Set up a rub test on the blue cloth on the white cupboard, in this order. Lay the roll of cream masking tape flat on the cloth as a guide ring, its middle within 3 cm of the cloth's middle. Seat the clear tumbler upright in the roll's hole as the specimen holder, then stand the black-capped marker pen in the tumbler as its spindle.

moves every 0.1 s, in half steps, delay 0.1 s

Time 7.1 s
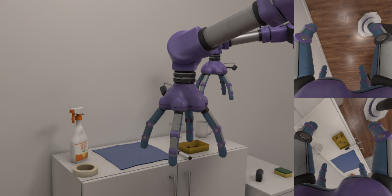C510 R587575725500600500432500427195t500390679i609500679m500609679r391500679 L526574493500600500530500596195t500610679i610500679m500390679r390500679

hold
Ri503500499r497500499
Ri513500494r487500494
Ri523500489r477500489
Ri526500486r474500486
Ri521500486r479500486
Ri514500489r486500489
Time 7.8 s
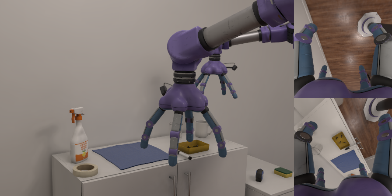C510 R587574725500600500432500427195t500390679i639500664m500609679r361500664 L526574493500600500530500596195t500610679i610500679m500390679r390500679

Ri505500495r495500495
Ri508500493r492500493
Rt500501500i505500496m500498500r495500496
Rt500502500m500494501
Rt500503500i491500507r509500507
Rt500503500i488500509m500494501r512500509
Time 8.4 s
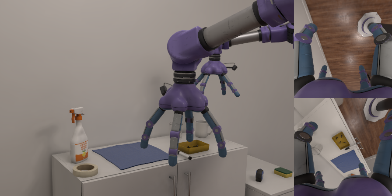C510 R587575725500600500432500427194t500392679i645500659m500605680r355500659 L526574493500600500530500596195t500610679i610500679m500390679r390500679

Rt500504501i488500509m500494501r512500509
Rt500505501i487500508m500494501r513500508
Rt500505501i487500508m500494501r513500508
Rt500504500i489500506m500495500r513500507
Rt500504500i491500505m500496500r513500507
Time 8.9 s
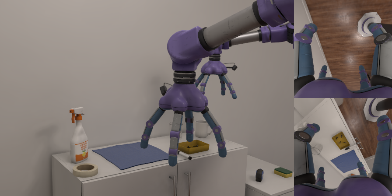C510 R587575725500600500432500427178t500399680i624500673m500597681r376500673 L526574493500600500530500596195t500610679i610500679m500390679r390500679

Rt500505500i493500503m500496500r514500506
Rt500505501i495500502m500496500r514500506
Rt500504500i496500501m500496500r514500505
Rt500503500i496500501m500496500r514500505
Rt500503500i496500501m500496500r514500504
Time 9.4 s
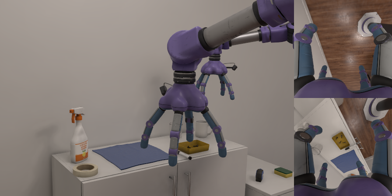C510 R587575725500600500432500427164t500406680i614500677m500590681r397500682 L526574493500600500530500596195t500610679i610500679m500390679r390500679

R492502497497502505500t500504500i495500501m500496500r515500503
R478506493489504515500t500504499i495500501m500496499r515500503
R457512487479510528500t500504499i495500501m500497499r515500502
R436520481470514542500t500505500i495500501m500497499r515500502
R425524474465514548500t500507500i495500501m500496499r515500501
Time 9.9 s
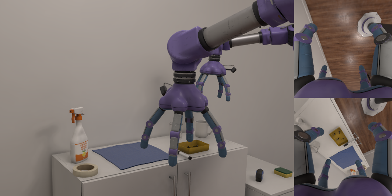C510 R579576723485598490430482431152t500413680i607500679m500584680r419500687 L526574493500600500530500596195t500610679i610500679m500390679r390500679

R423524474462514548500t500507499i495500501m500496499r515500500
R424524473464514544500t500505499i495500500r515500500
R434522478469512537500t500503499i496500500r515500499
R442518481473512533500t500501500i496500500r514500499
R446516486476510531500t500499500i495500500r514500498
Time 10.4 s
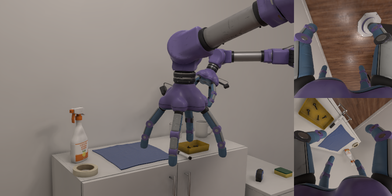C510 R560582715448579466438438452139t500421679i599500680m500580679r442500687 L526574493500600500530500596195t500610679i610500679m500390679r390500679

R443518483474510531500t500499500i495500500r514500497
R435520479471512533500i495500500r514500497
R425522477467514536500i495500500r514500496
R422524477466516537500i495500500r514500496
R421526476465518536500i495500500r513500495
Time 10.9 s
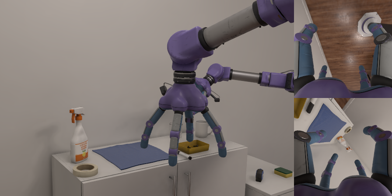C510 R542586710425549456457413478140t500420679i591500680m500580679r464500683 L526574493500600500530500596195t500610679i610500679m500390679r390500679

R421528476465520536500i496500499r513500495
R421526473463522534500i496500499r513500494
R421526473464522531500r513500494
R420526471465524530500r512500493
R419528467465526527500r512500493
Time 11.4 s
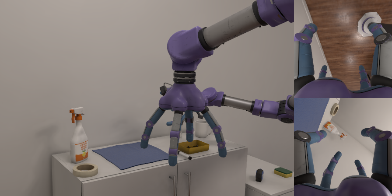C510 R520591703408509461485402514140t500420679i585500679m500580679r484500674 L526574493500600500530500596195t500610679i610500679m500390679r390500679

R418528465463526524500r512500492
R415528462460528521500r511500492
R412530459459530520500r511500492
R414526458456532517500r510500491
R416520461456532514500r510500491
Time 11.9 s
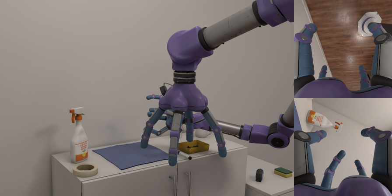C510 R497597694403479487512413548140t500420679i585500679m500580679r501500662 L526574493500600500530500596195t500610679i610500679m500390679r390500679

R419520461458532510500r510500491
R423530456457528500500r509500490
R421538451457522492500r509500490
R421544444456518485500r508500490
R418550436453514479500r508500489
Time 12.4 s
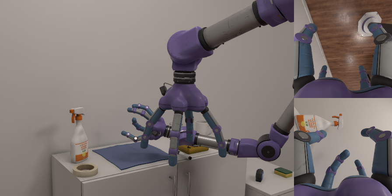C510 R475604683404478519529438573140t500420679i585500679m500580679r516500648 L526574493500600500530500596195t500610679i610500679m500390679r390500679

R418552436452514475500r507500489
R419550440451514474500r507500489
R426548442454510474500r506500490
R438544443460504471500r504500492
R446544443464498470500r502500494
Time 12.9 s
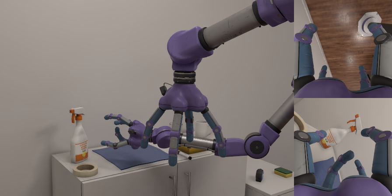C510 R454617666406509532528468591140t500420679i585500679m500580679r526500631 L526574493500600500530500596195t500610679i610500679m500390679r390500679

R448540434467490471500r500500495
R452540425467486471500r500500496
R455536420467484468500r500500496
R460536426470484465500r500500496
R473526444478488471500r500500496
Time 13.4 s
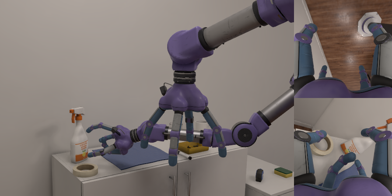C510 R441628647410542515513492599140t500420679i585500679m500580679r527500624 L526574493500600500530500596195t500610679i610500679m500390679r390500679

R486518465486492480500r500500496
R495510485r499500496
R499504498496498495500r499500496
Rr499500496
Rr499500496
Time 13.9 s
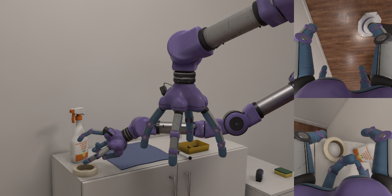C510 R438632640415553506508500600140t500420679i585500679m500580679r526500617 L526574493500600500530500596195t500610679i610500679m500390679r390500679

R502506499
R502522496500500494500r500500498
R503542495501500492500
R502554496499500493500
R502558499
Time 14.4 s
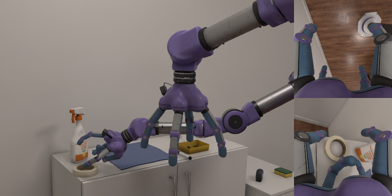C510 R439638639418556506508500600140t500420679i585500679m500580679r526500614 L526574493500600500530500596195t500610679i610500679m500390679r390500679

R500548500
R500532500
R500514500
hold
hold
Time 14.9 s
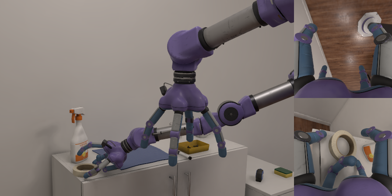C510 R439647639418557506508500600140t500420679i585500679m500580679r526500614 L526574493500600500530500596195t500610679i610500679m500390679r390500679

Rt500520500m500486500
hold
Rt500518500m500487500
Rt500507500m500489500
Rm500490500
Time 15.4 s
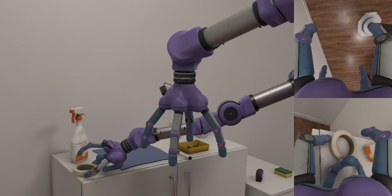C510 R439647639418557506508500600105t500441679i585500679m500566679r526500613 L526574493500600500530500596195t500610679i610500679m500390679r390500679

Rm500490500
Rm500491500
Rt500502499m500490499
Rt500504499
Rt500506498m500492499
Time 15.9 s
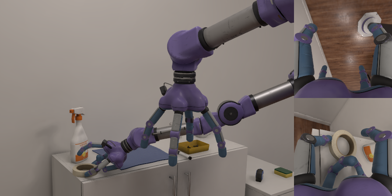C510 R439647639418557506508500600098t500440679i585500679m500557680r526500613 L526574493500600500530500596195t500610679i610500679m500390679r390500679

Rt500509498
Rt500511497
R500496500
R501478502
R502458506
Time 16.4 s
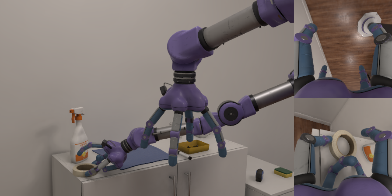C510 R439647639418557506508500600096t500443678i585500679m500559680r526500614 L526574493500600500530500596195t500610679i610500679m500390679r390500679

R514452522
R528460539t500494502
R539468551500502500500
R537476552
R522490531
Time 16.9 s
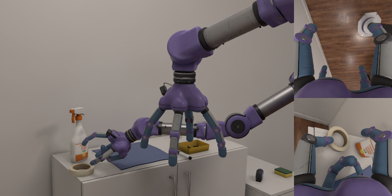C510 R445636647418557507508500600087t500444678i585500679m500550679r526500613 L526574493500600500530500596195t500610679i610500679m500390679r390500679

hold
hold
R500500500t500480500i486500501m500511501
Rt500479501i487500501m500514502
Rt500482500i495500503m500514502
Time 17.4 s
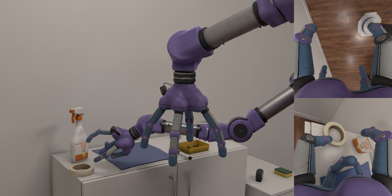C510 R447635650418557507508500600104t500432679i579500679m500555679r526500613 L526574493500600500530500596195t500610679i610500679m500390679r390500679

Ri495500503m500512501
Ri495500502m500510499
Ri495500502m500509499
Ri495500502m500509499
Ri495500502m500508499
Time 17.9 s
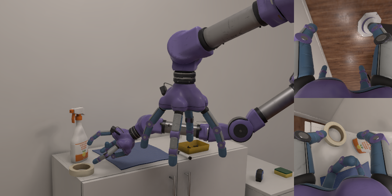C510 R447635650418557507508500600133t500420679i571500683m500573680r526500613 L526574493500600500530500596195t500610679i610500679m500390679r390500679

Ri494500502
Ri494500502
Ri494500502
Ri494500502
R499500498i494500502
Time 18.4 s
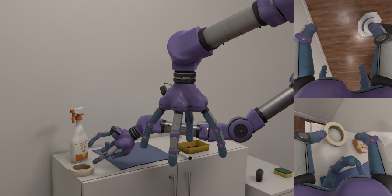C510 R447635650418557507508500600139t500420679i563500686m500579679r526500613 L526574493500600500530500596195t500610679i610500679m500390679r390500679

R490504488500500503500i494500501
R479510476500500506500i493500501
R470516465500498506500i492500500
R467518462502498506500i492500500
R469514464501500507500i491500500
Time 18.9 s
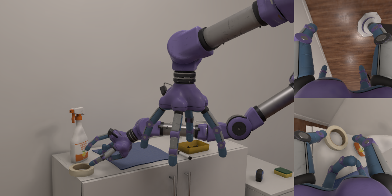C510 R442638644416554506508500600139t500420679i553500688m500579679r526500613 L526574493500600500530500596195t500610679i610500679m500390679r390500679

R475512471500500506500i491500500
R487506485i490500499
Ri489500498
Ri489500498
Ri490500498
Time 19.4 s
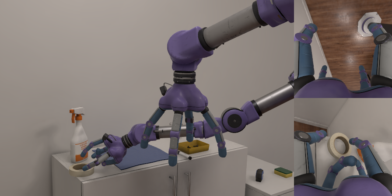C510 R438639639415552506508500600139t500420679i538500687m500579679r526500613 L526574493500600500530500596195t500610679i610500679m500390679r390500679

Ri490500498
R498506501501500502500i490500498
R498512501i490500498
R500516500i490500497
R500516500i490500496
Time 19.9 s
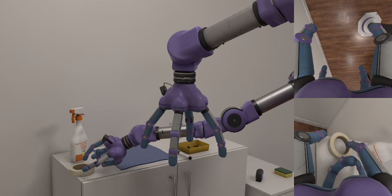C510 R437641639414551507508500600139t500420679i523500684m500579679r526500613 L526574493500600500530500596195t500610679i610500679m500390679r390500679

R500516500i489500496
R498512501
R500508500i495500498
R500506500
hold
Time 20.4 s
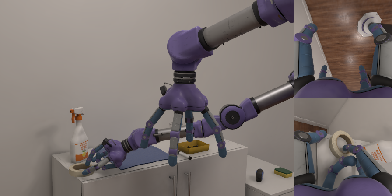C510 R437645639414551507508500600139t500420679i511500679m500579679r526500613 L526574493500600500530500596195t500610679i610500679m500390679r390500679

hold
hold
R500504500
R503510500499500498500
R504510499
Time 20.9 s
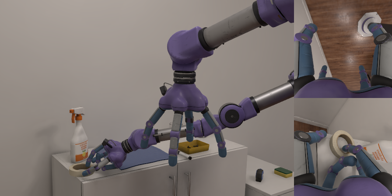C510 R438646639415552506508500600139t500420679i510500679m500579679r526500613 L526574493500600500530500596195t500610679i610500679m500390679r390500679

R506508500
R508504501500498497500
R514502504500498494500i499500500
R521500506501496492500i498500500
R528500508500494487500
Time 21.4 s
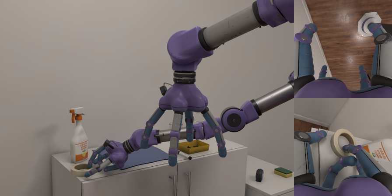C510 R441647640417555505506500600139t500420679i510500679m500579679r526500613 L526574493500600500530500596195t500610679i610500679m500390679r390500679

R536498511500492482500i498500499
R543496513500492479500
R547496512500490479500i500500499
R547496512499490477500i501500500
R544496512499490477500
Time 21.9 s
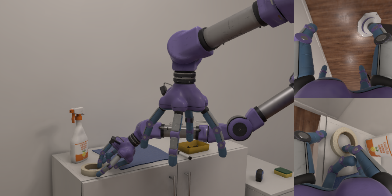C510 R453646643428569499498500600139t500420679i509500678m500579679r526500613 L526574493500600500530500596195t500610679i610500679m500390679r390500679

R542496512500490479500
R532498510501492483500
R518498506501496489500
R508500501499498493500
R503500500
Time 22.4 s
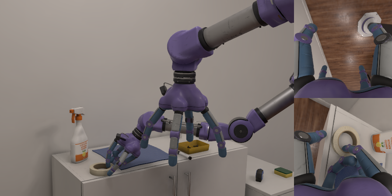C510 R460646644437578495492500600139t500420679i510500679m500579679r526500613 L526574493500600500530500596195t500610679i610500679m500390679r390500679

hold
hold
R483500499
R468502496
R459504495
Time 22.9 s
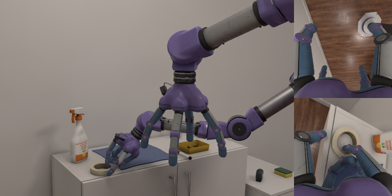C510 R457646644438578495492500600139t500420679i510500679m500579679r526500613 L526574493500600500530500596195t500610679i610500679m500390679r390500679

R464504494
R479500497
R493500498
hold
hold
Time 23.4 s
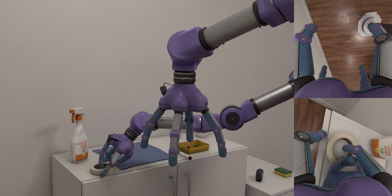C510 R452647644438578495492500600139t500420679i510500679m500579679r526500613 L526574493500600500530500596195t500610679i610500679m500390679r390500679

Rt500515500i506500501m500486500
Rt500517500
Ri506500501m500487500
Ri506500501m500489500
Rt500502500i506500500m500489500
Ri506500500m500489500
